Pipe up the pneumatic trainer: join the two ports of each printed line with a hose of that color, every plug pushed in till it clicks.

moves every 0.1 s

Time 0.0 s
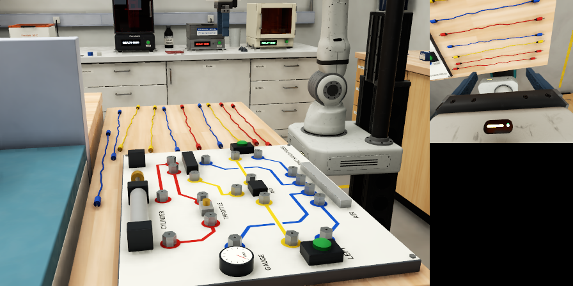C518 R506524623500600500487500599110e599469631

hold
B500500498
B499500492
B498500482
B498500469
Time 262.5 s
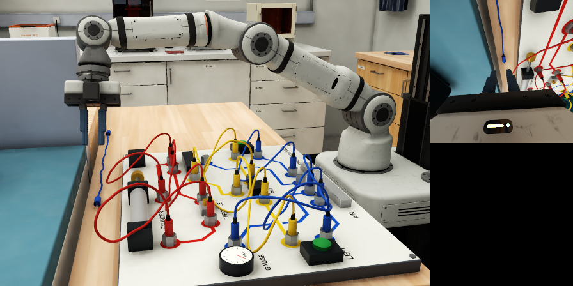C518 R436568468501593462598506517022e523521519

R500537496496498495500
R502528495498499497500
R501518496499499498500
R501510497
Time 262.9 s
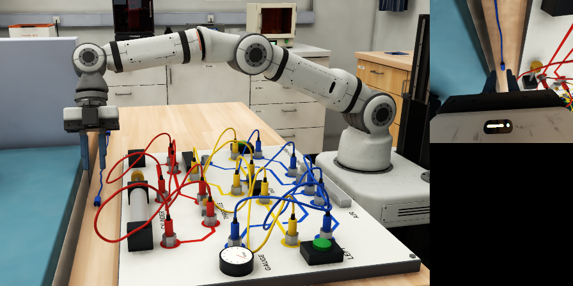C518 R436582466508591459598500520022e520527519

R501503499
hold
hold
R500500500
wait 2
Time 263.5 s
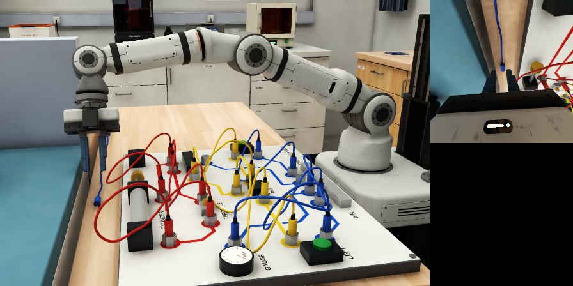C518 R436582465508591459598500520022e520527519

R502505494
R504512487
R505519482
R505522482
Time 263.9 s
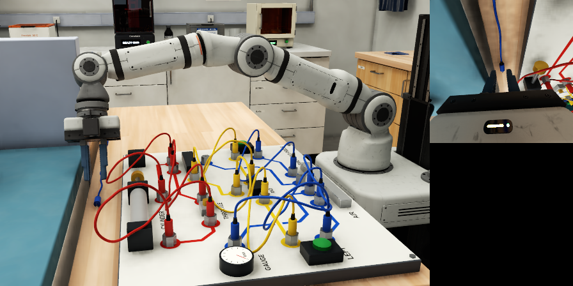C518 R438587461508591459598500520022e520528516

R504521487
R502518493
R501513498
R500510500
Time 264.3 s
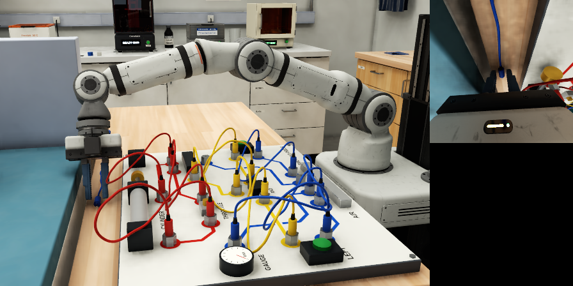C518 R439595457508591459598500520022e520530514

R500505500
R500502500
R500502500500500500478
hold
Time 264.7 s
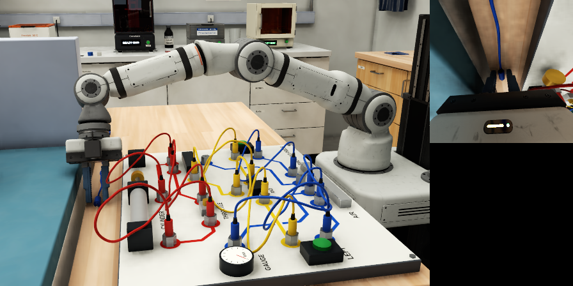C518 R439596457508591459598501520022e520531514

hold
hold
hold
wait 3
R500497500
